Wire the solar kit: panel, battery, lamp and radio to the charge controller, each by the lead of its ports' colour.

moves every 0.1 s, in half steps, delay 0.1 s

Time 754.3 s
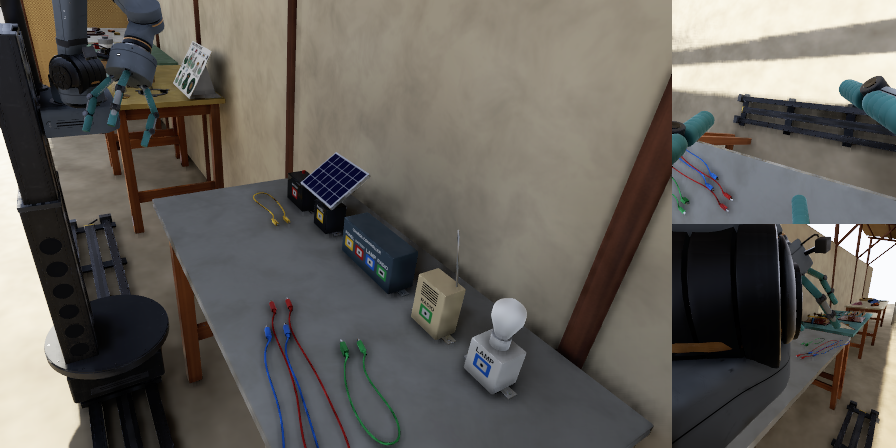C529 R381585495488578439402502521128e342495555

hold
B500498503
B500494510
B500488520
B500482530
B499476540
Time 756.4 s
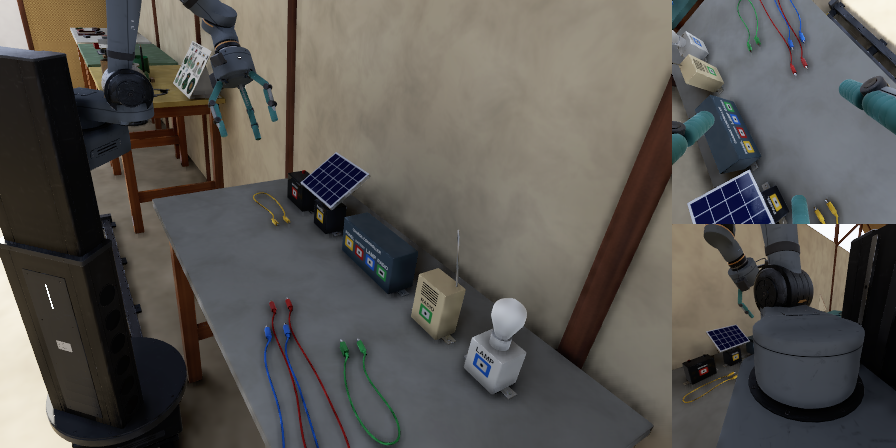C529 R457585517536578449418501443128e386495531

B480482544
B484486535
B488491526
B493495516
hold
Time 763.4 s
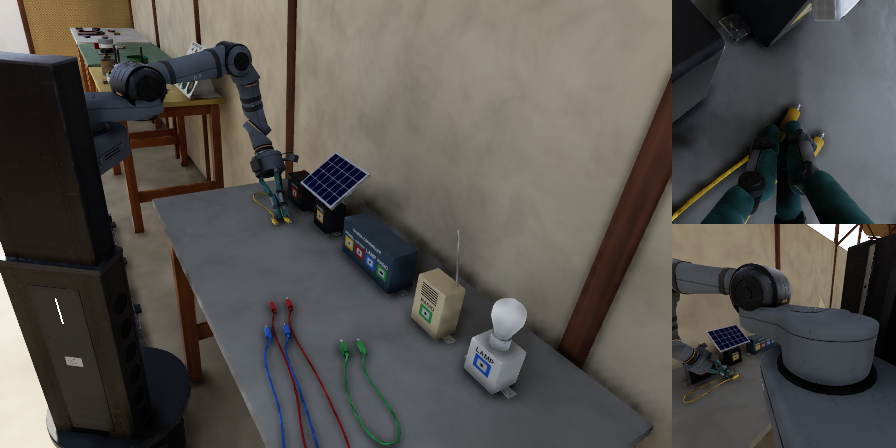C529 R471666567536575445541434437008e429556592

R498468502503488506500
R495458509505478507500
R490460513505468509500e483440476
R480466521505464509500e472444473
R477472525505464509500e474450483
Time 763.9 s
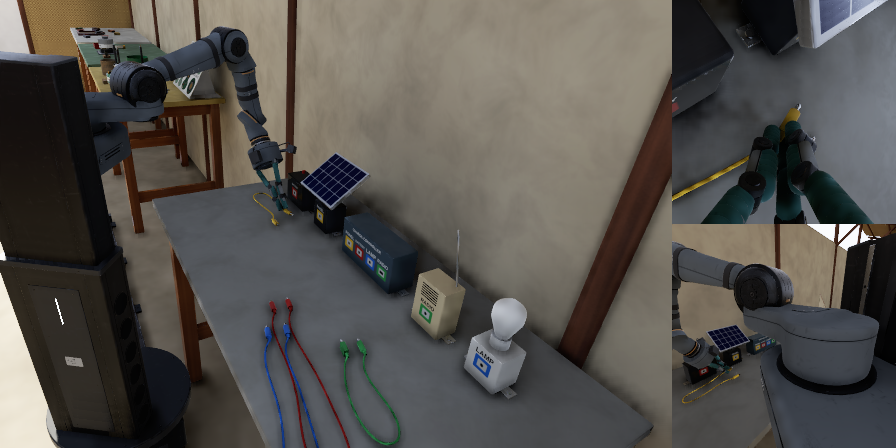C529 R470659569541579454554439443008e427545588

R474478530505464507500e472456489
R472482532505462507500e472464485
R470488532505462505500
R470492532505462505500
R468496534502462504500
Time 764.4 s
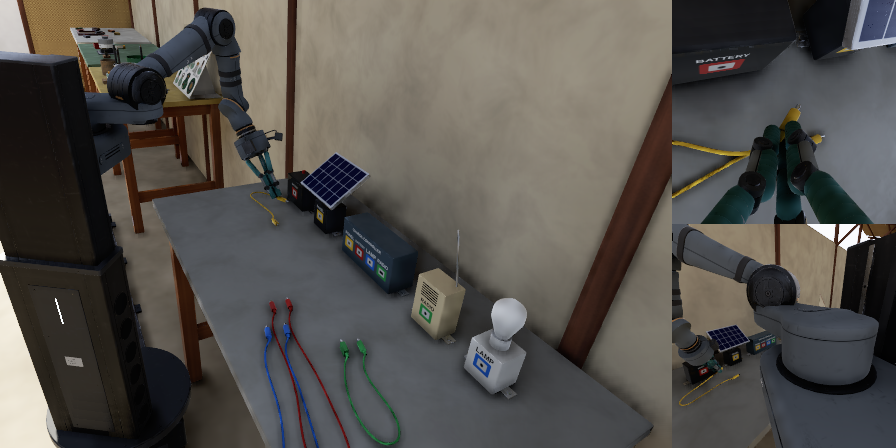C529 R464653576548583472574445461008e418534584

R468496536502462502500
R468496536504462499500
R470496534504462499500
R470498532504462498500
R468498534501460496500
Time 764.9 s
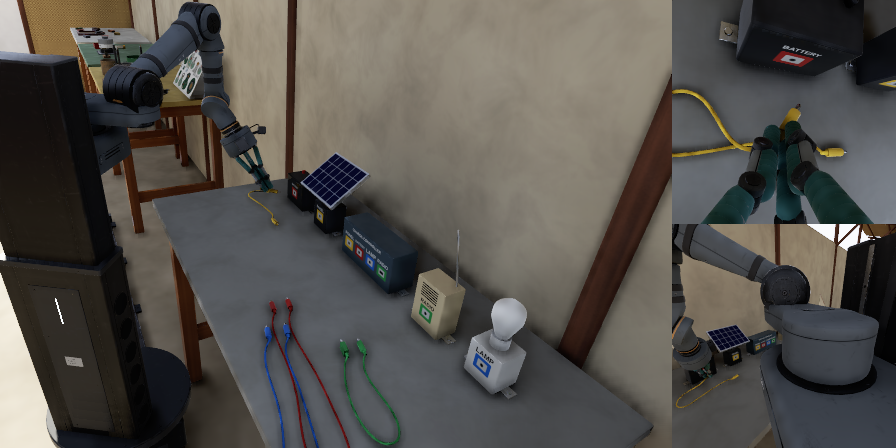C529 R454652587554584495584446491008e410532580

R468496536501460494500
R468496536503462494500
R470496534503464492500
R470496534503462492500
R470496536501462490500
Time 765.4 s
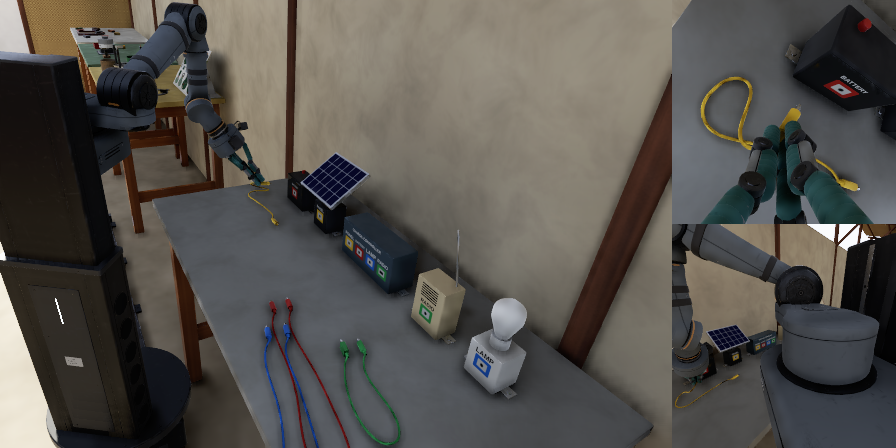C529 R446651596557580517578441519007e402533577

R472496534501466490500
R474498530501476492500
R479498523501486494500
R488500514
R497500504500498500500
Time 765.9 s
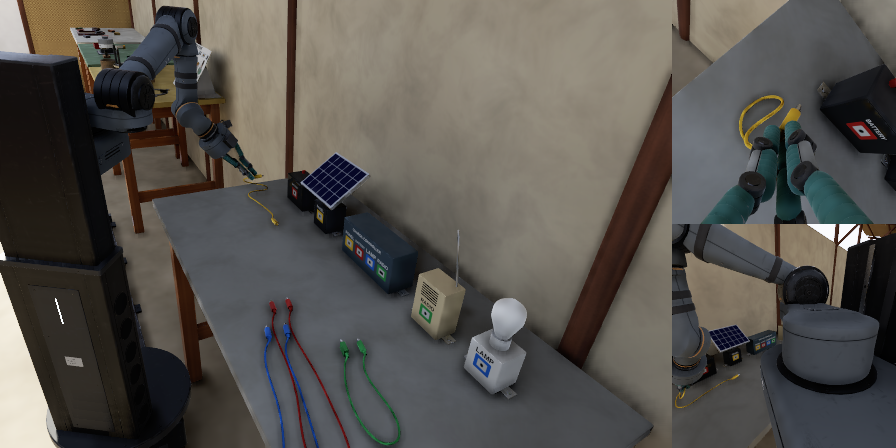C529 R439650605557576533565434538007e395535577

hold
hold
hold
B495497500
B487491500
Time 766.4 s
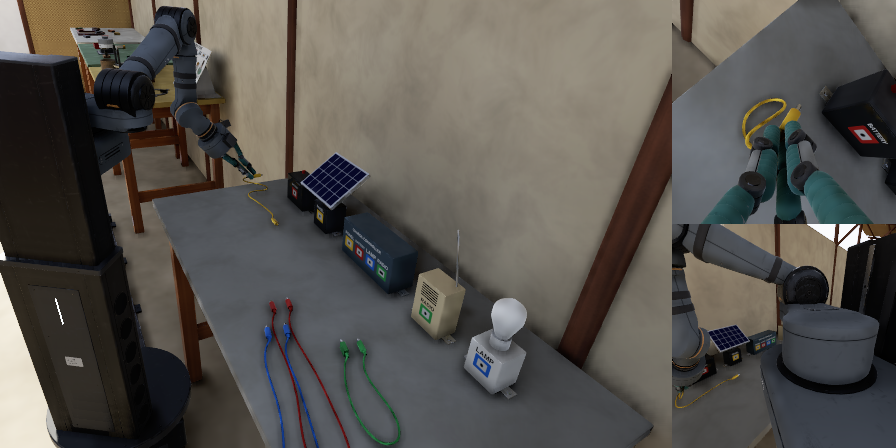C529 R438650605557576533565434538007e395535578

B477483500
B467477500
B459472500
B454467500
B449464500
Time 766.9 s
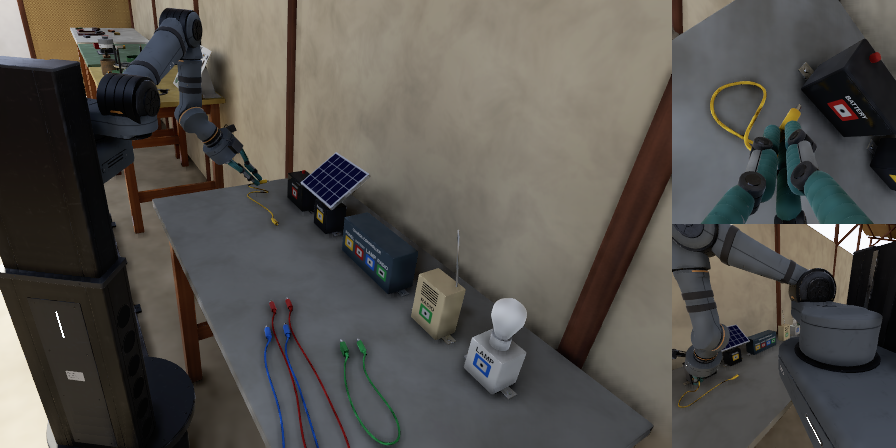C529 R447650591557576533565435538007e404535563

B447463500
B446462500
B447463500
B450465500
B455468500
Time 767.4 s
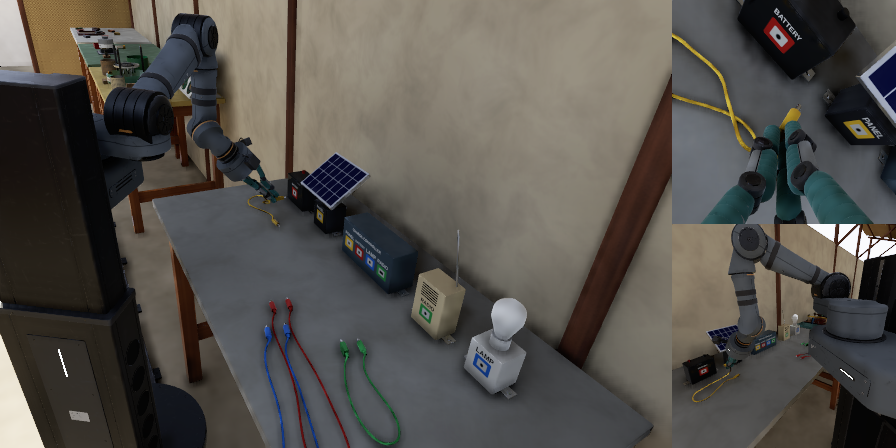C529 R464650561556576533565434538007e421535533

B502501500
hold
hold
hold
hold
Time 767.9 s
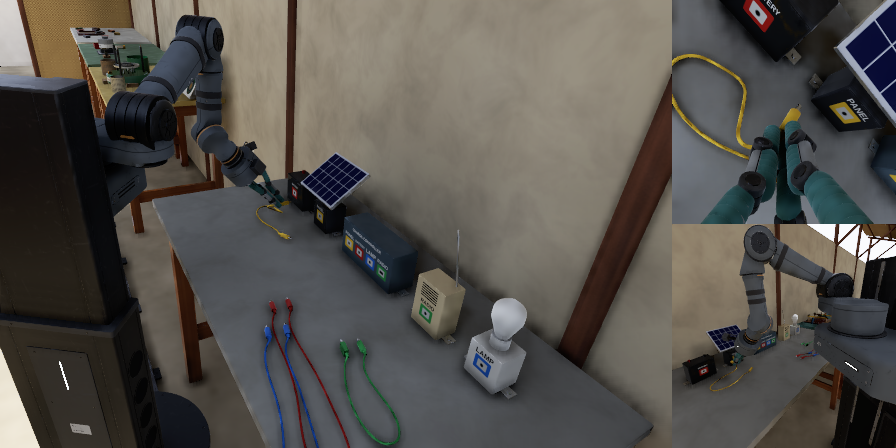C529 R465650559557576533564435540007e424535528

hold
hold
hold
hold
hold
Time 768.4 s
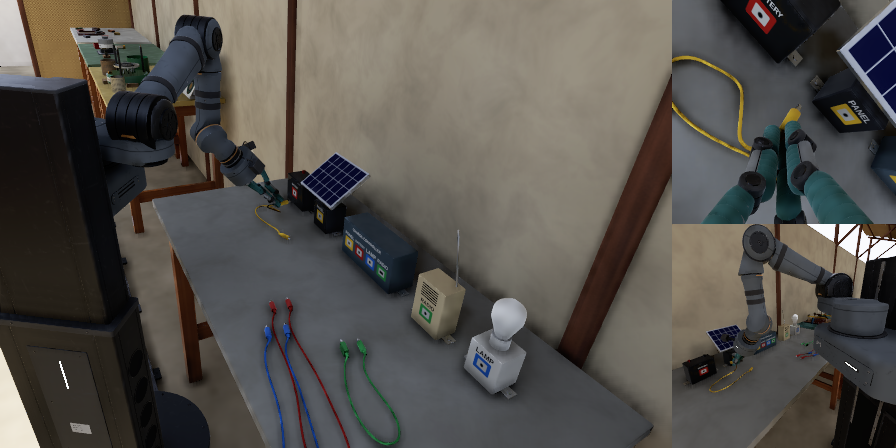C529 R467650557556576533565434539007e424535528

R502500498 B500500500
hold
hold
hold
hold
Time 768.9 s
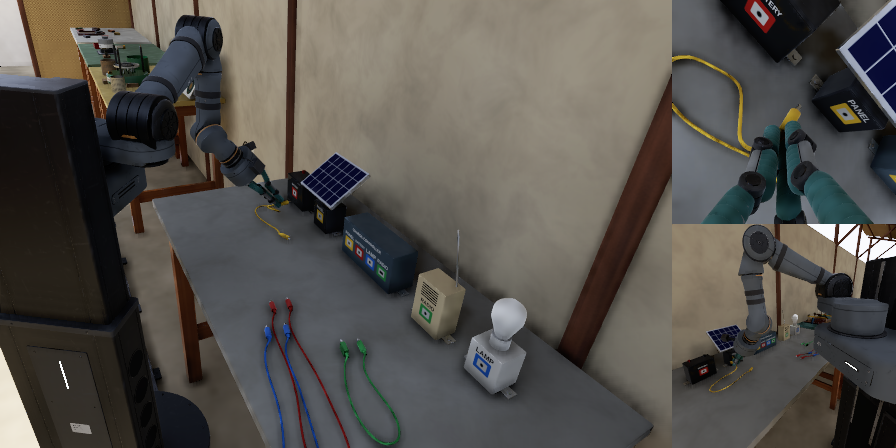C529 R467650556557576533565434539007e424535529

hold
hold
hold
hold
hold
hold
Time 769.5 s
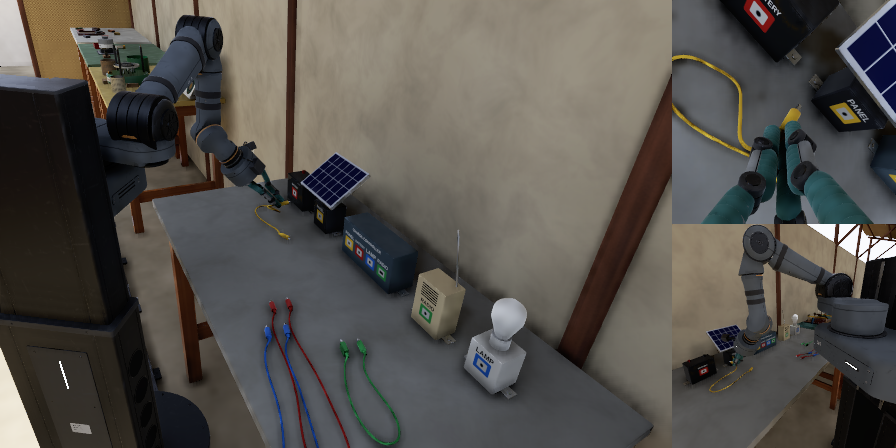C529 R467650556557576533565434538007e424535528

hold
hold
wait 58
R510500487
R522502469500502500500
R540506450500508500500
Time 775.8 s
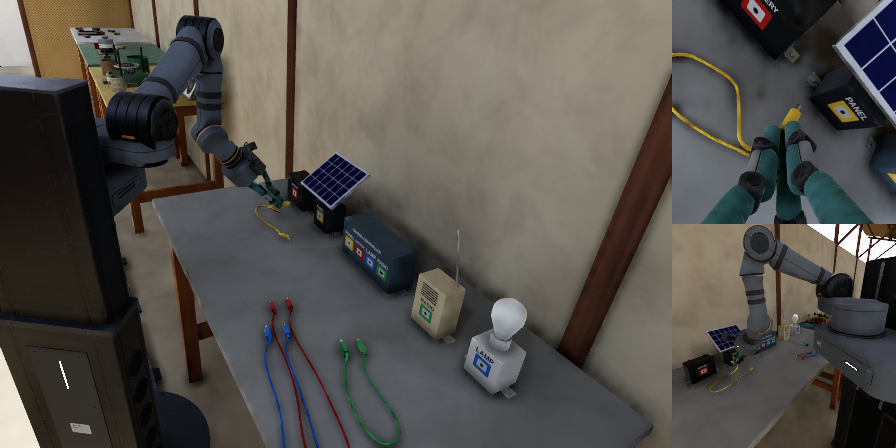C529 R468650554557576533565435539007e425535528

R554510447500510500500
R560522468500510500500e551522491
R560530494502510500500e550530510
R546522512500508500500e534524514
R530510514e521510505
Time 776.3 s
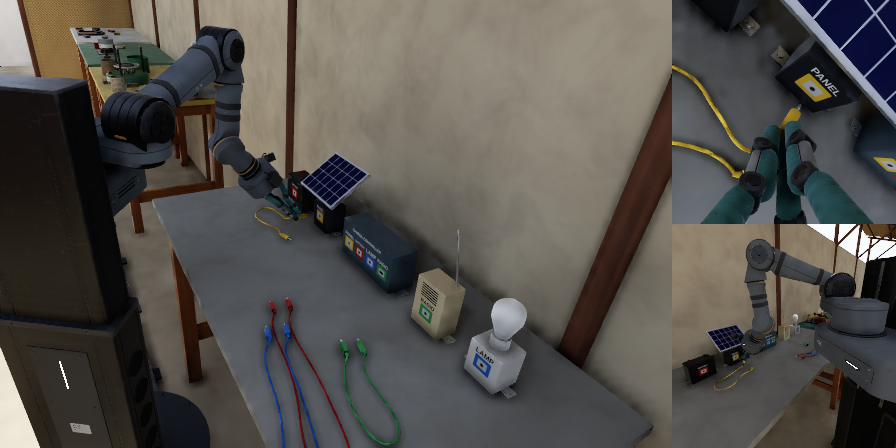C529 R483655546559576528568434532007e437540524

R513500508e508502501
hold
hold
hold
hold
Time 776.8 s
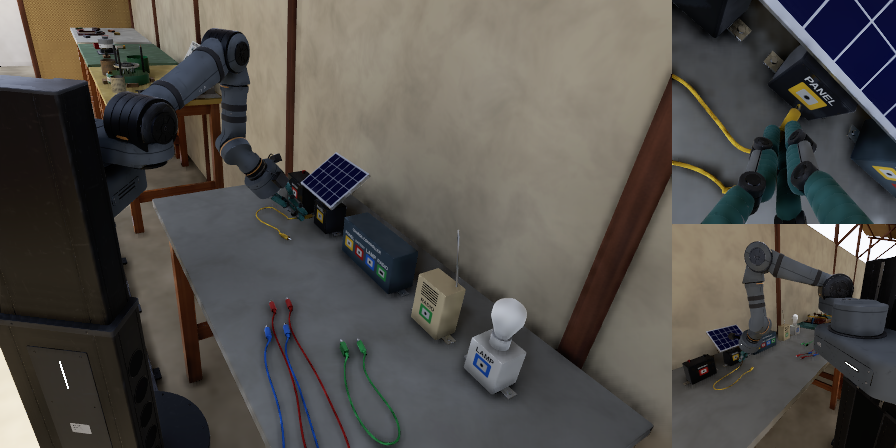C529 R486655548559576527569435532007e440541525

hold
R508504501
R514506502500502500500
R517504504
R513500506
R511500509
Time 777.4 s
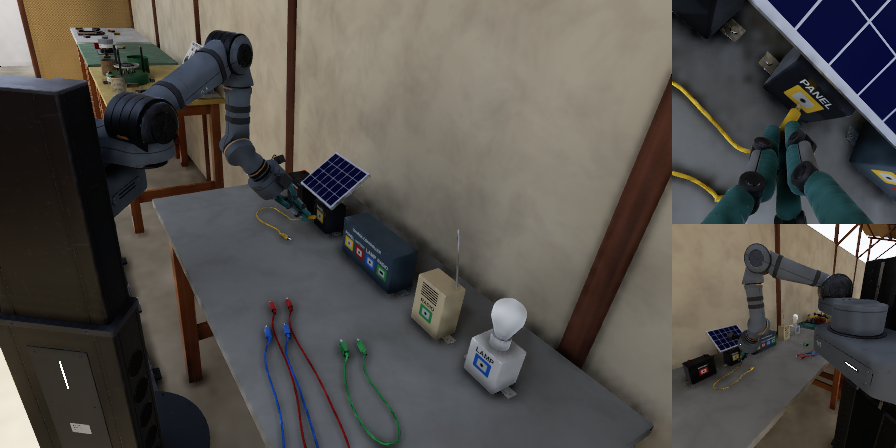C529 R488656549560576527569435531007e441542525

R511500507
R513500508
R515498510502500498500
R518498514
R522498515503500496500
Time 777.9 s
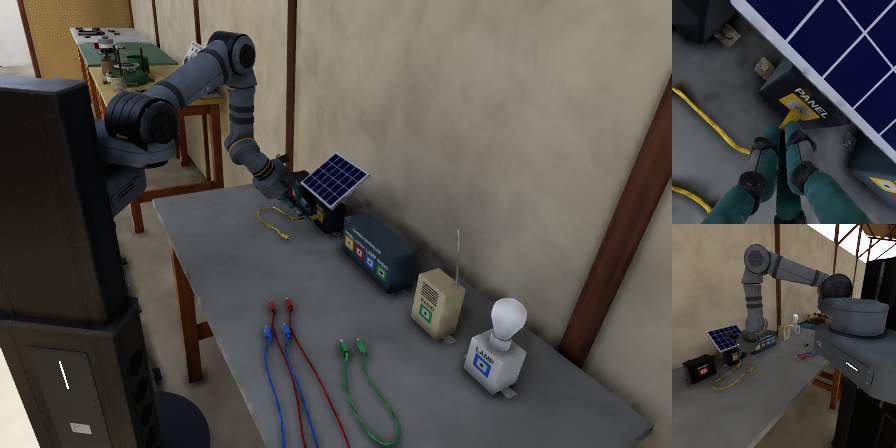C529 R491656550560576526569435532008e443542525

R522496517
R520496516
R522496517
R522496517505500495500
hold
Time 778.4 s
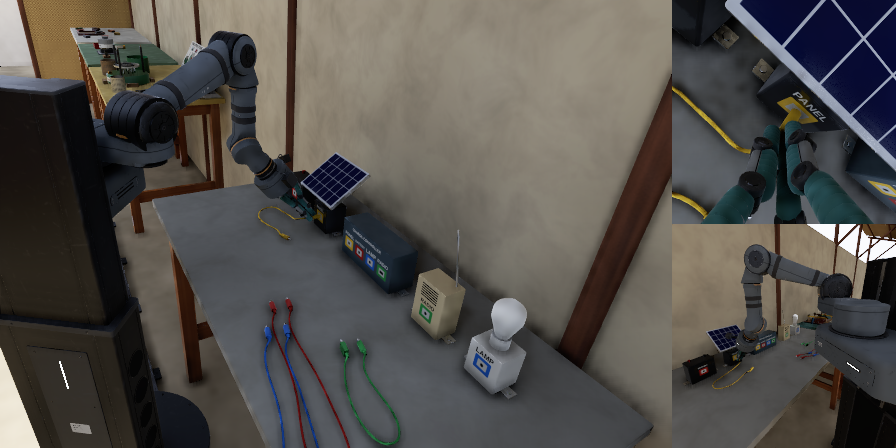C529 R492656551559576526569435532008e444542525

hold
R511498509
R502498502504502498516
R500500500
hold
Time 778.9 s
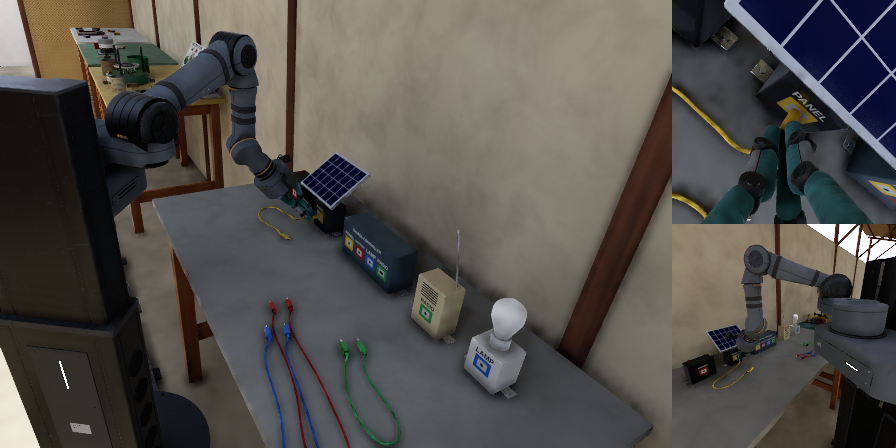C529 R492656550559576527569435531008e444542524

hold
hold
hold
hold
hold
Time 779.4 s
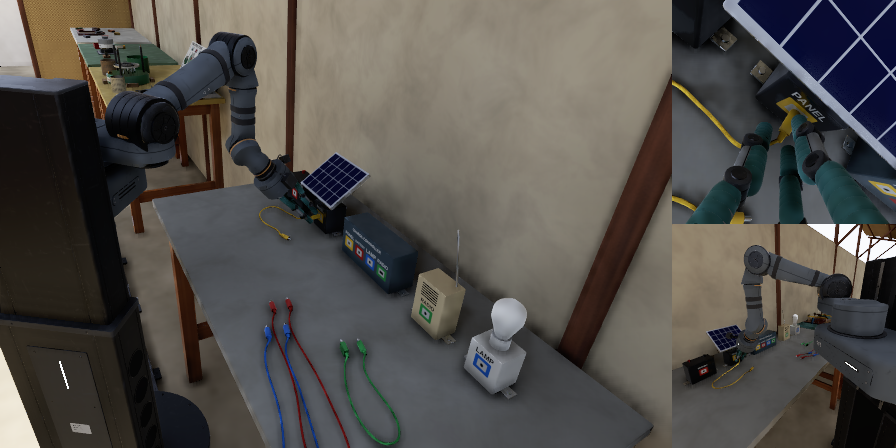C529 R492656551560575527569434531024e444543525

R498498498
R487486494500502502500
R478476489498508502500
R474474489499518504500
R473478491499528506500
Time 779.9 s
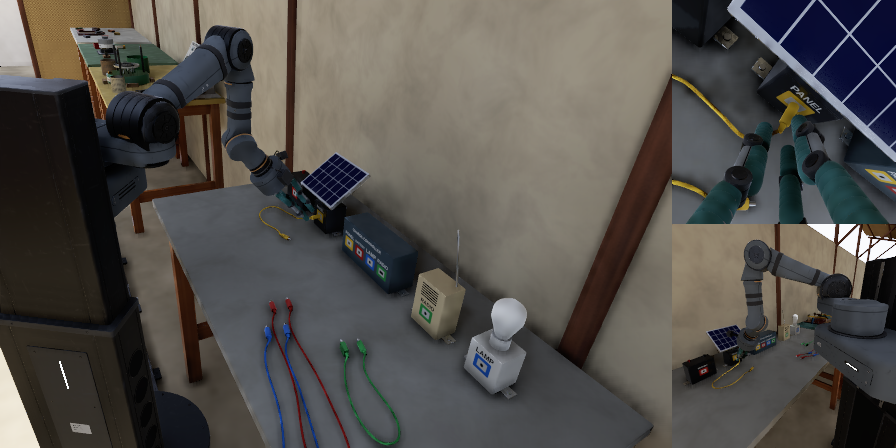C529 R489654549560576525570435529024e442539525

R473482491499534506500
R471486492499538506500
R469490494499538506500
R467494494497536504500
R465498496496536502500
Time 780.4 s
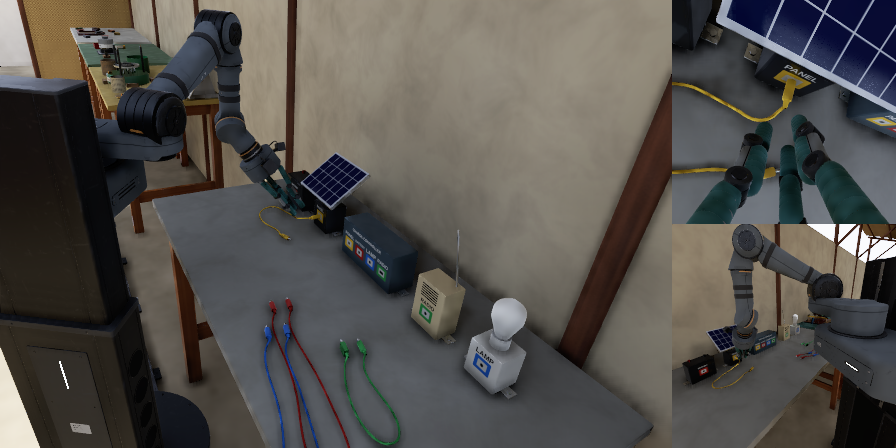C529 R481649547560580505580440504024e434532534

R466502498498538500500
R467506498498538500500
R467508498498536498500
R467512498498536498500
R469516498498536496500
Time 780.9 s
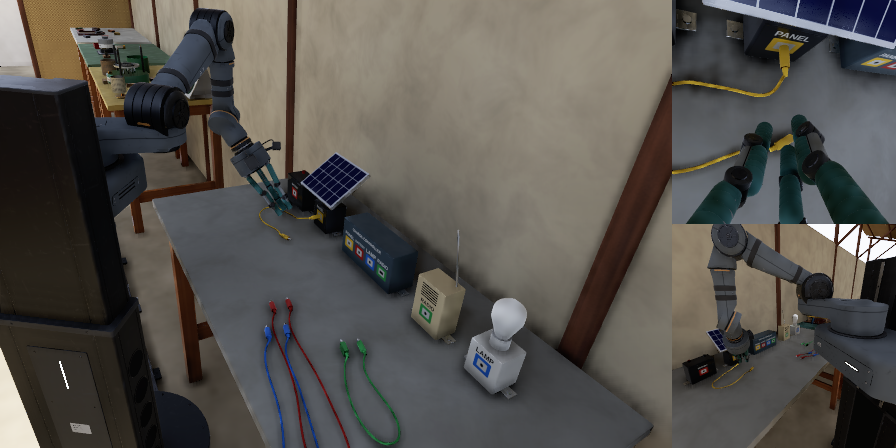C529 R472650546558580484577440478024e427533548

R475520497497536494500
R479524495497534494500
R487528494497534494500
R493528493497532494500
R499528494497522494500
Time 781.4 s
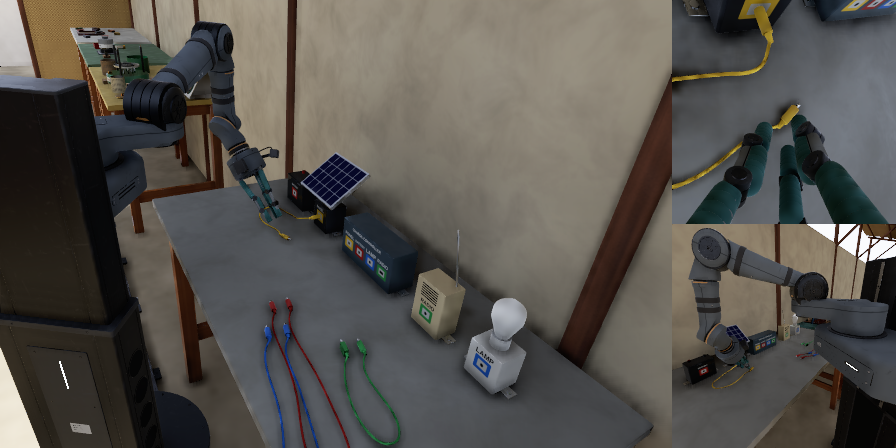C529 R466656545552577463563436456024e424541560

R501526496498512496500
R501514496
hold
R500500500
hold
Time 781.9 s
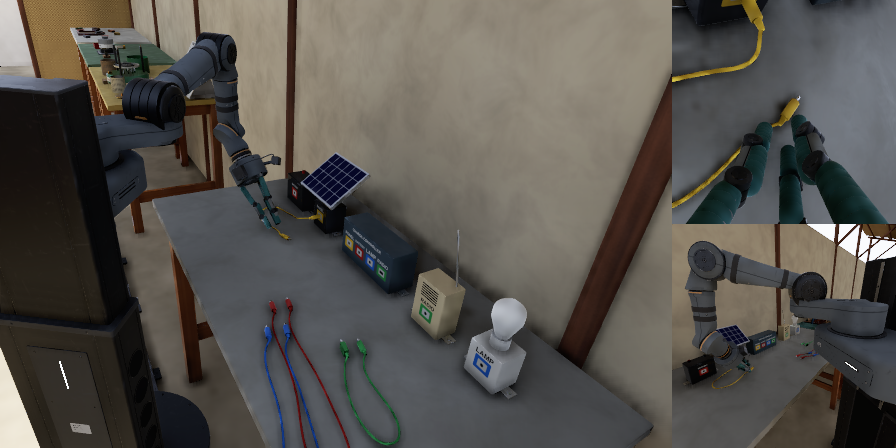C529 R466661544551575458558434452024e425548563

R504502499
R519508488502494500500
R531516478502488500500
R525520479500490502500
R513520488
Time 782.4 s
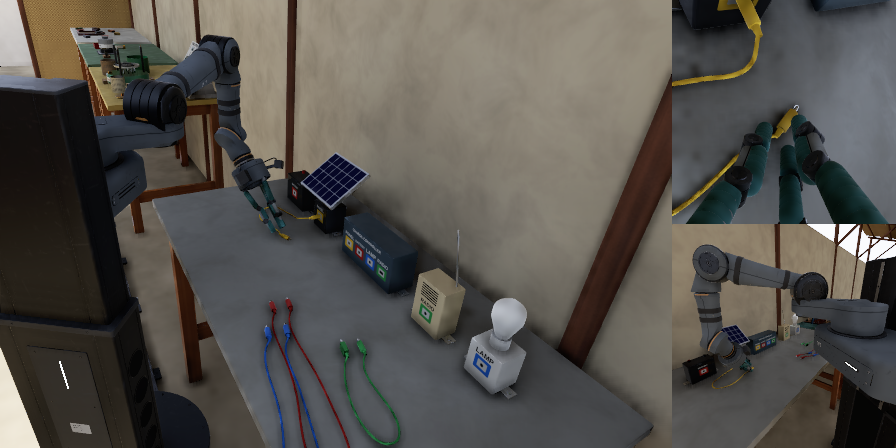C529 R469662542553575461560434454024e427549561

R504516499
R502510500
hold
R502504498
hold
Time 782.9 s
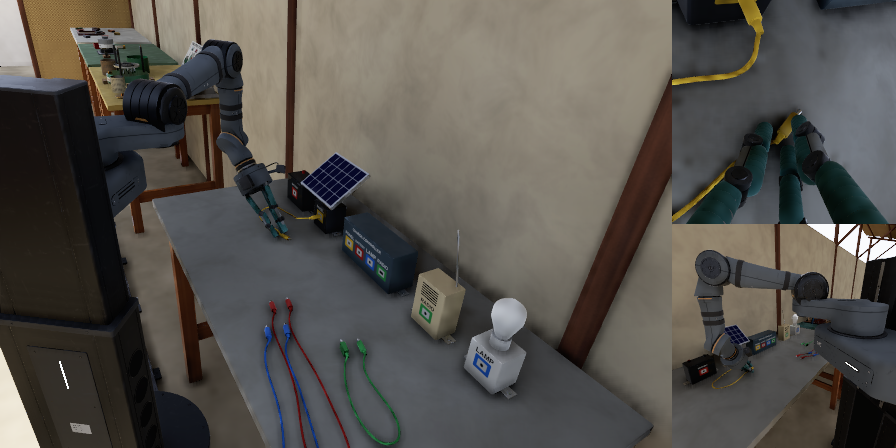C529 R471666540553576462561435455024e429552560

hold
R502506498500498500500
R501508496500496500477
R501510496
hold
hold
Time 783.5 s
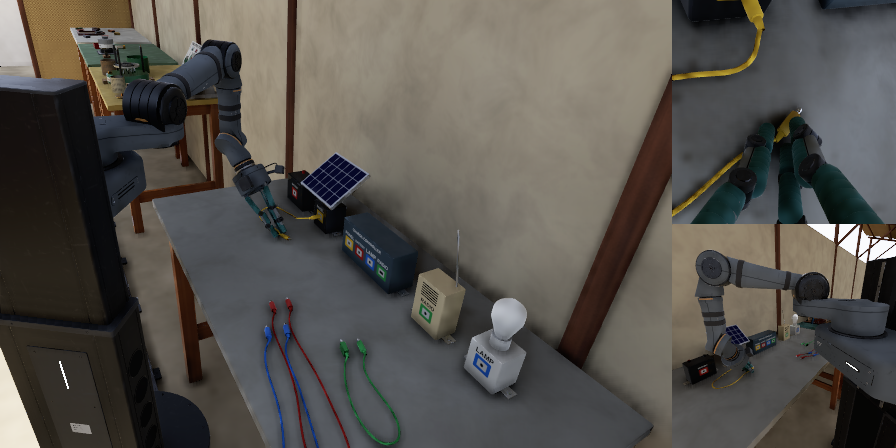C529 R471666540553576463562435456015e429552560

hold
hold
hold
hold
hold
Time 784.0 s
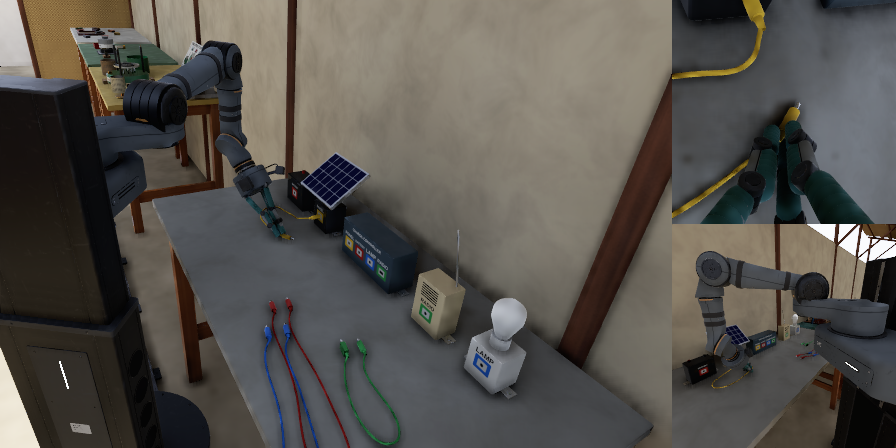C529 R471666540554576463562435456008e429552560

hold
hold
hold
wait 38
R502500500
R502488500500496500500
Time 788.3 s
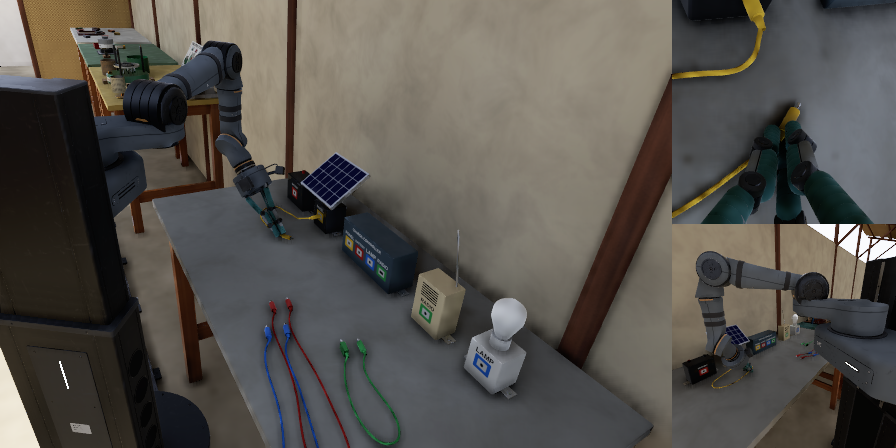C529 R471667540554576463562435456008e429553560

R502476502500490502500
R501468504501478506500
R499470506503470508500
R497472510503466506500e489460459
R498474514501464506500
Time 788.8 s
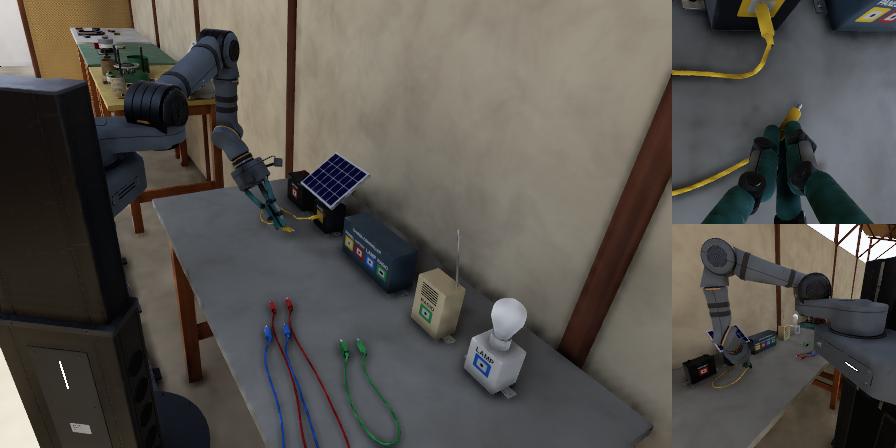C529 R471660541556578474571438467007e428545556

R496476517501464506500
R495478521502466504500
R495480523502466502500
R495484525502464502500
R493486527502464500500
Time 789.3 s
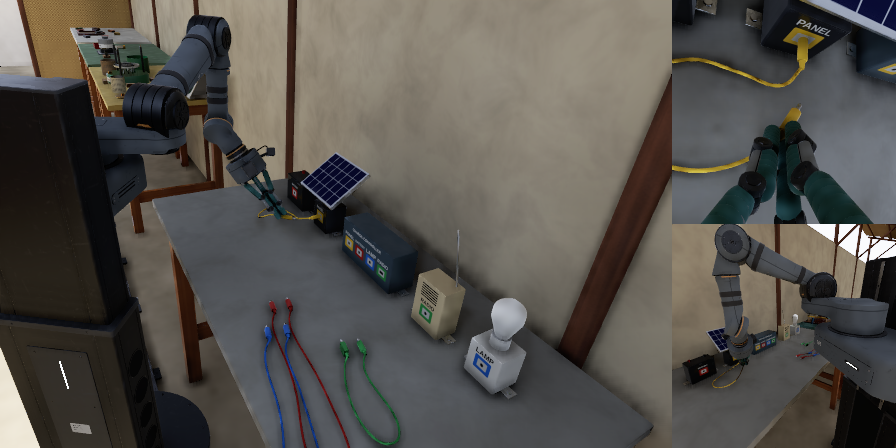C529 R470654547559581495580441492007e425536546

R493486527502464500500
R494488529502464498500
R494490529501464496500
R492492529501464496500
R492492531501464494500
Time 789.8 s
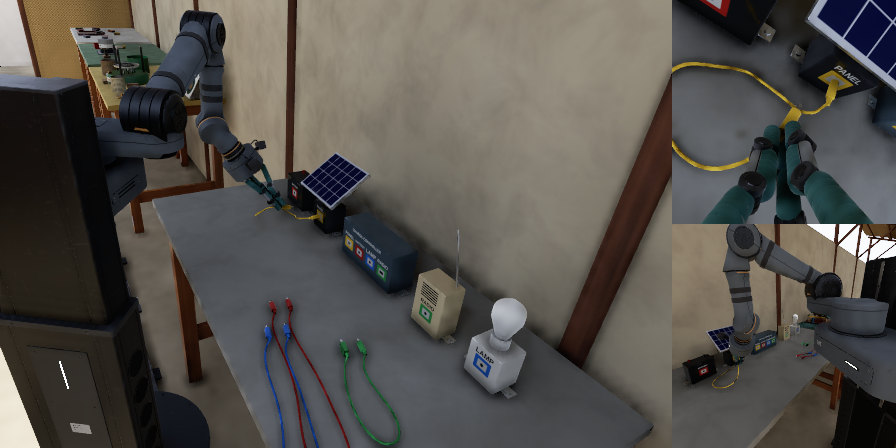C529 R468650554559579516577439519007e424534539

R492494531501466494500
R492494529503468494500
R493496527503478496500
R493496523502488498500
R496498515500494498500
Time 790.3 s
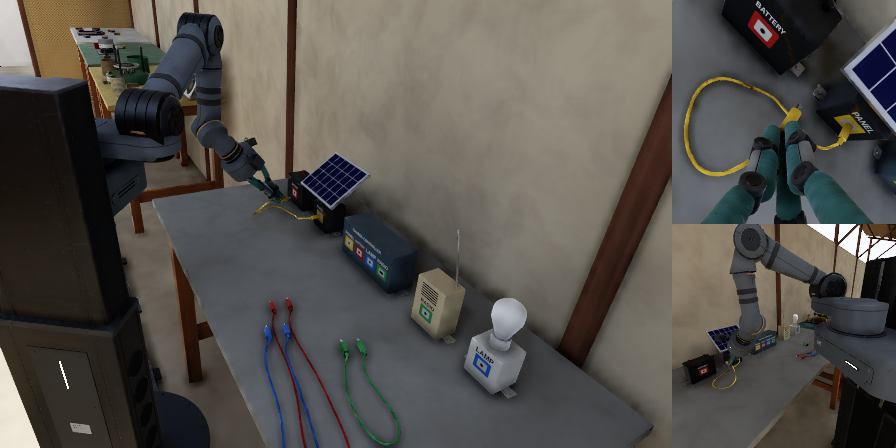C529 R466649562557576533566435537007e423534535

hold
hold
hold
R500500500
hold
hold
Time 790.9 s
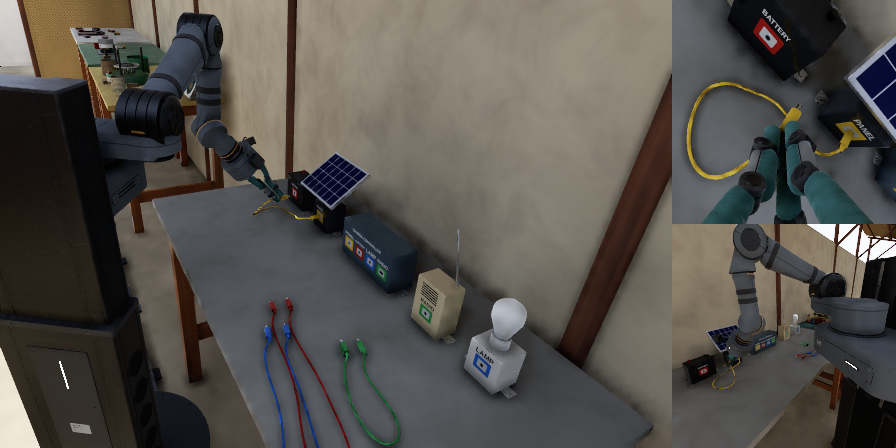C529 R466649564557575533565434538007e423535535

hold
B496498500
B487492500
B477484500
B467476500
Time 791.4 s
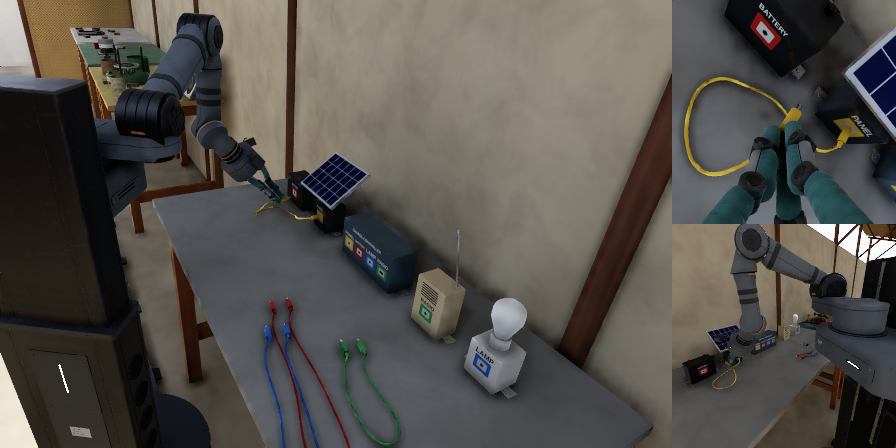C529 R467649561557575533565434538007e424534533

B459471500
B453467500
B449464500
B448464500
B447463499
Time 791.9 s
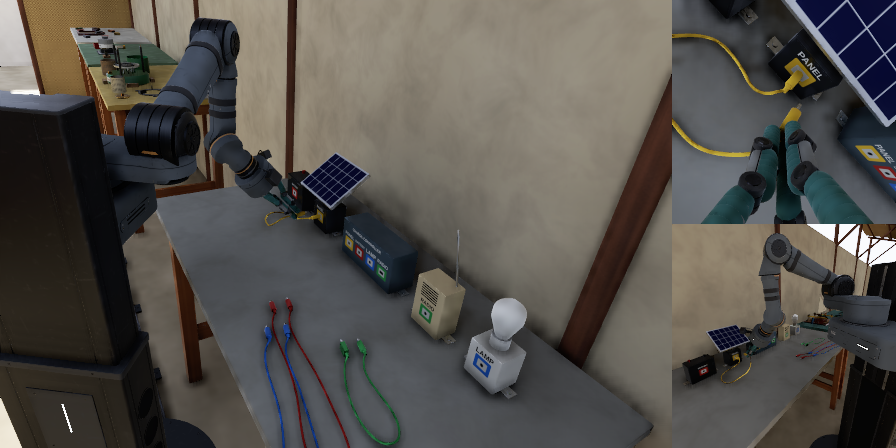C529 R482649535557575533565434538007e438535510

B450464499
B454468500
B461473500
B469478500
B478485500
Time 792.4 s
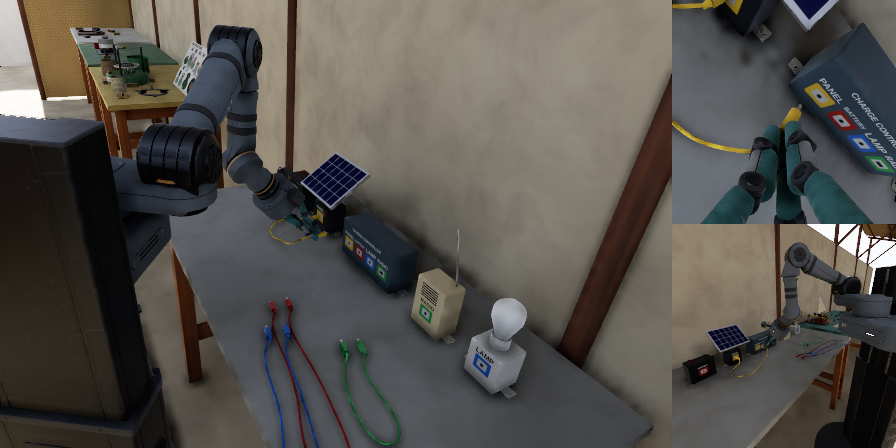C529 R498648508557575534565434538007e454535482

B488492500
hold
hold
hold
hold
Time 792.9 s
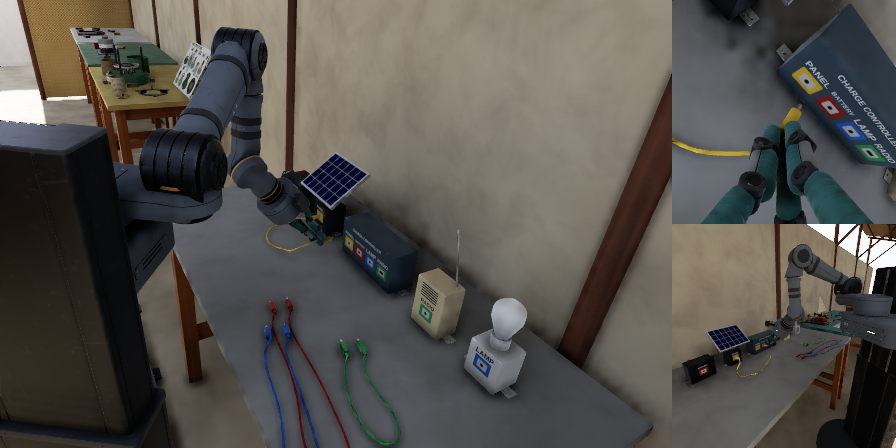C529 R500649504557575533565434538007e458534476

hold
hold
hold
hold
hold
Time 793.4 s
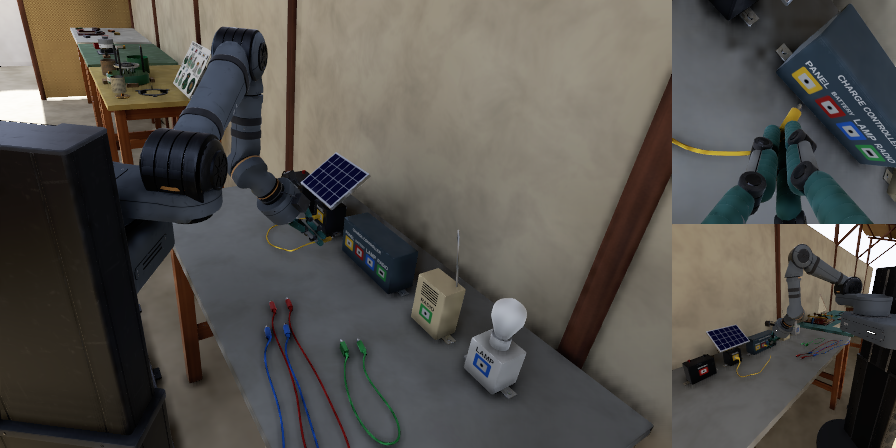C529 R501649504557575533565434538007e458535476

hold
R507510507500502500500
R514522516500506500500
R521532525500510500500
R528534529500512498500
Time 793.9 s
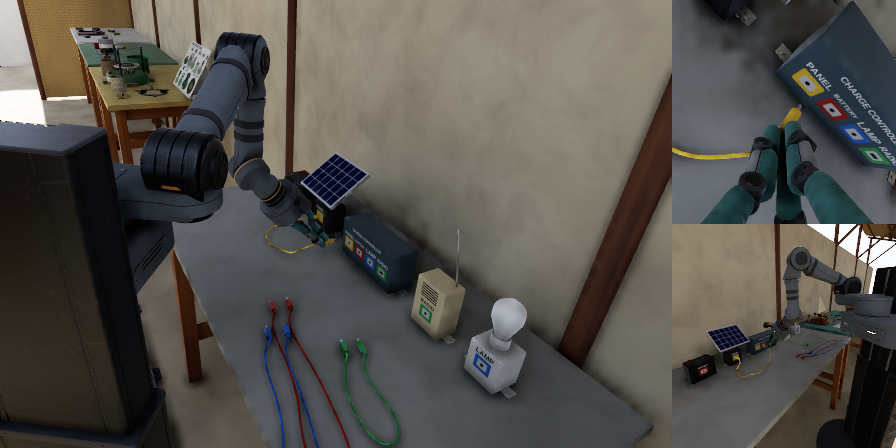C529 R503652506558575531566434536007e459537478

R525524525502510498500
R520512516502506500500
R511502507
hold
hold
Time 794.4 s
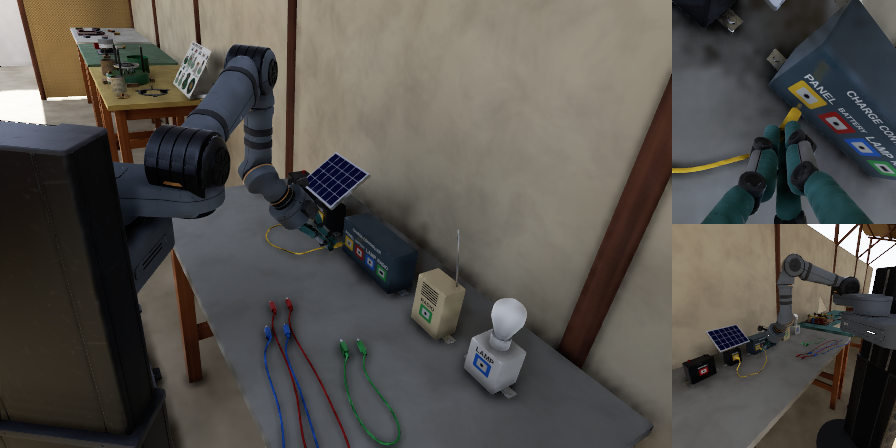C529 R508656511560575528568434532007e462543483

hold
hold
hold
R506500503500502500500
R513502506498502502500
R513502506
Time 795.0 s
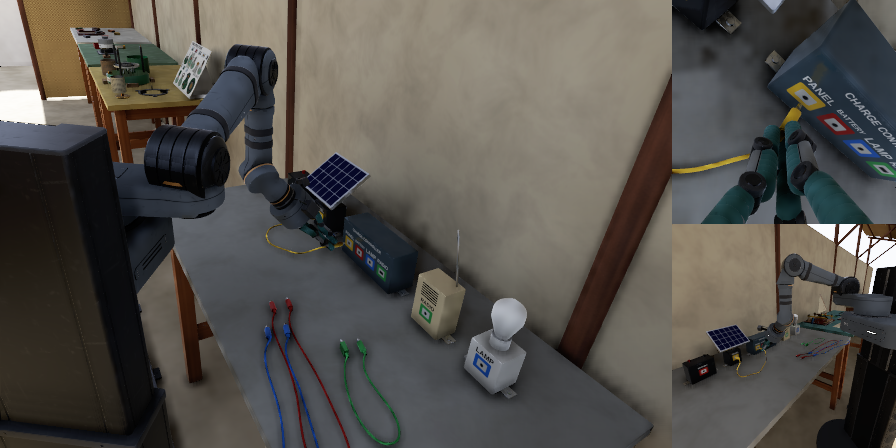C529 R509656511560575528568434531007e462543483

R513500506
R511500507
R511500507
R513500506
R515500508502500498500
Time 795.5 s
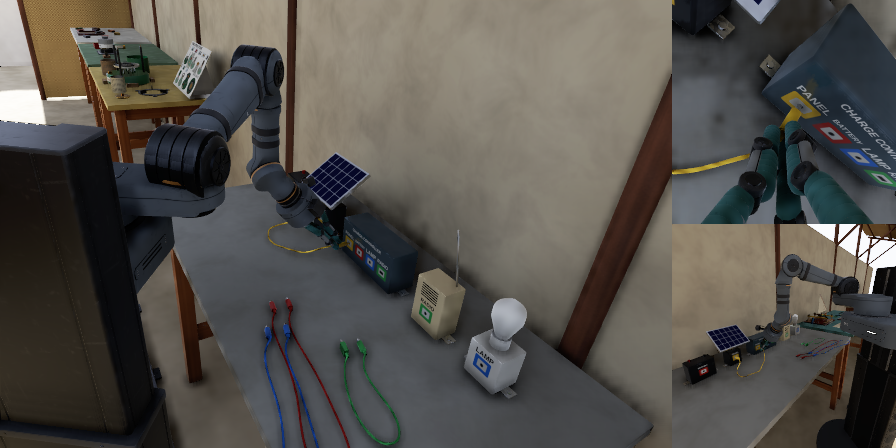C529 R512656513559576527569435532007e465543483

R520498512
R522498513
R522498513504500498500
R522498515
hold
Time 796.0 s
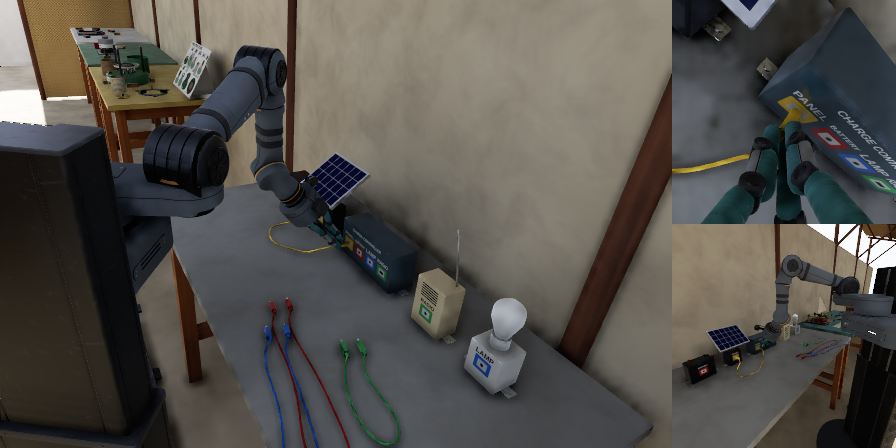C529 R514657513559576527569435533007e467543483

R522498515
hold
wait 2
R522498515505502493500
hold
hold
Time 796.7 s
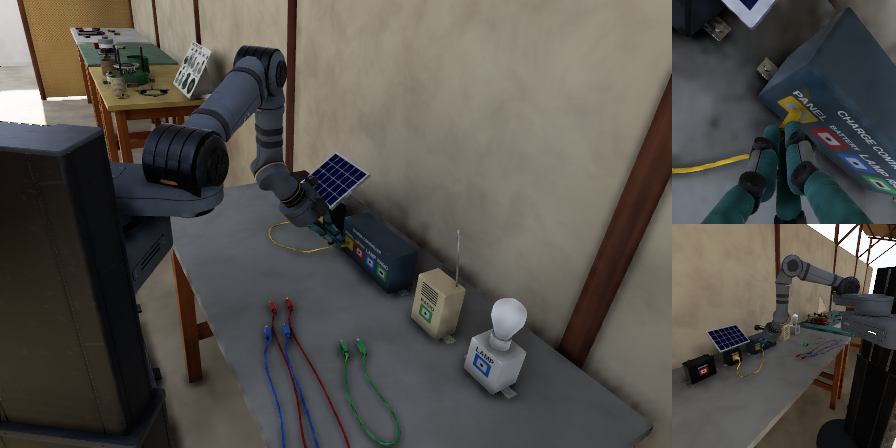C529 R514657513559576527569435533007e467543483

hold
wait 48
R511498507504502498500
R502500500502502500517
R500500500
hold
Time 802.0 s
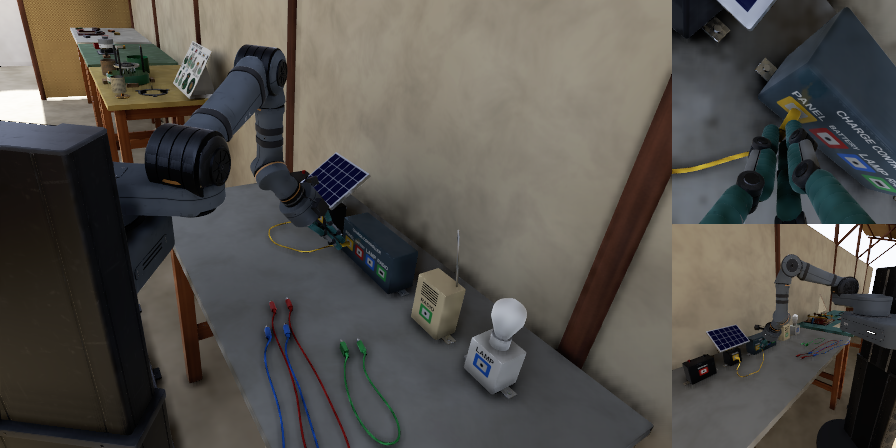C529 R514656513559576527569435532011e466543483

R498500498
hold
hold
R498498500
R489484495
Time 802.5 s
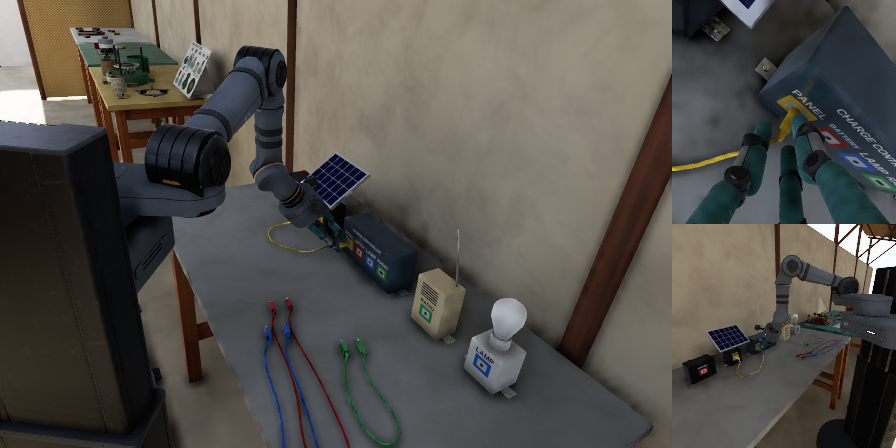C529 R513657513560576527569435531025e466543483

R476470489
R463454483
R461448479
R484458472500508500500
R516476464500518500500
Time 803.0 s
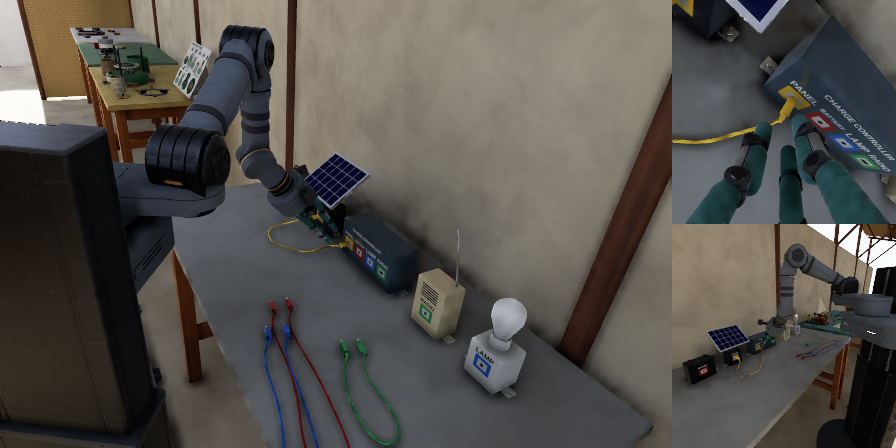C529 R507648510559576527569435532025e460534480

R538480447498528502500
R546474434498536502500
R543468424498538502500
R538466420498538502500
R534470421496538502500
